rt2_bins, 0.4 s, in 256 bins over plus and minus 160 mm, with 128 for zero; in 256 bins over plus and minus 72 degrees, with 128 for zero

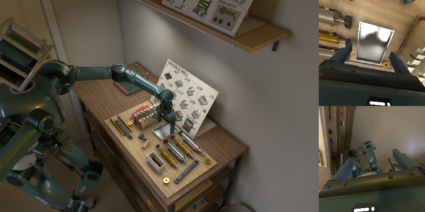R 281 -266 1114, -1 0 -100, -26 -97 0, 110. L 610 215 859, 0 -1 -100, -71 70 0, 103. Base. Camera 719 -758 1854, -11 75 -65, 99 14 0

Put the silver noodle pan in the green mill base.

0 128 128 128 128 128 128 0 128 128 126 128 128 128 16 128 128 128
